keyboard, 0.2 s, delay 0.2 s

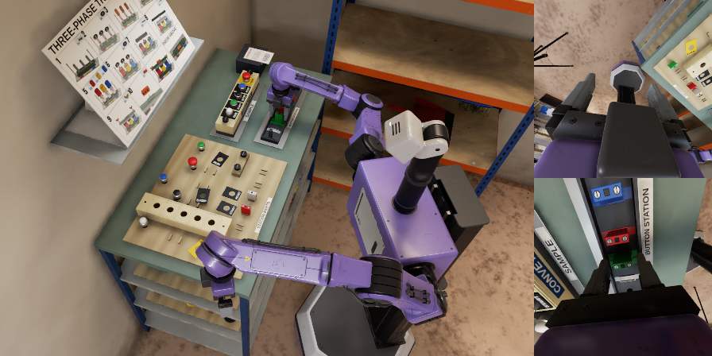R 83 1345 1297, 0 100 0, 94 0 -33, 48. L -77 1077 444, 0 100 0, -18 0 98, 94. Base. Camera 1397, 2 81 59, 100 -3 0

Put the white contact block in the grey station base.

R> a12 r16 s46
